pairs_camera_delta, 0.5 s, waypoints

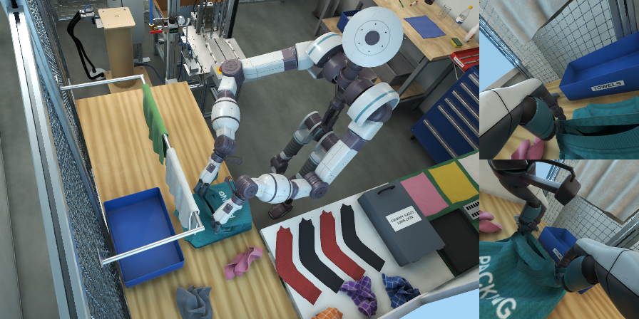R -176 147 1708, -29 65 70, -52 51 -69, 2, tips 26 63 150, 29 87 154, 6 85 153. L -111 313 1617, -29 65 70, 52 -51 69, 0, tips 15 -46 153, 31 -62 154, 4 -63 156. Base. Camera 1669, 19 -54 -82

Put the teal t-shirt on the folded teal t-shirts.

R: position x=+1 y=-1 z=-1 rotation rx=-0.1 ry=-0.1 rz=+0.1 grip=-2 thumb thumb_x=-1 thumb_y=+21 thumb_z=-11 index index_x=+1 index_y=-19 index_z=-5 middle middle_x=+0 middle_y=-5 middle_z=-2 | L: position x=+1 y=-1 z=+0 rotation rx=-0.1 ry=-0.2 rz=+0.1 grip=+1 thumb thumb_x=+10 thumb_y=-34 thumb_z=-14 index index_x=-2 index_y=+19 index_z=-9 middle middle_x=+3 middle_y=+13 middle_z=-7 | base forward=+0 left=+0 turn_left=+0.0
